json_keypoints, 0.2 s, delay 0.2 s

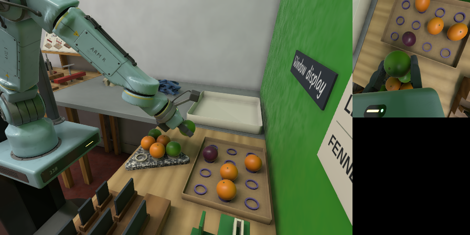R 649 74 128, 60 35 -72, 50 -87 0, 51. Base. Camera 773 -408 426, -29 85 -45, 94 33 2
{"arm": {"points": [577.0, 32.5, 214.7, 631.3, 104.8, 128.2, 666.8, 43.2, 128.2]}, "base": [0.0, 0.0, 0.000]}

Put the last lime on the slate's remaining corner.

{"arm": {"points": [515.1, -23.6, 214.3, 537.4, 58.1, 122.3, 586.0, 7.6, 116.1]}, "base": [0.1, 0.0, 0.000]}
